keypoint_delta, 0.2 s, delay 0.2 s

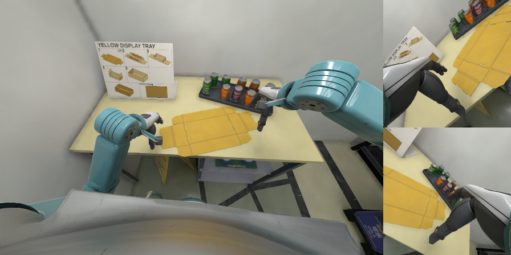R 229 343 292, 0 100 0, 10 0 99, 96, tips 15 -12 123, 21 106 124, 4 106 125. L -141 433 269, 0 100 0, -10 0 -99, 96, tips 15 12 123, 21 -106 124, 4 -106 125. Base. Camera 1418, 0 83 56, 100 0 0

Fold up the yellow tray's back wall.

R500500500501500511499500489t552545494i502520490m500517497 L500500500 B500500500
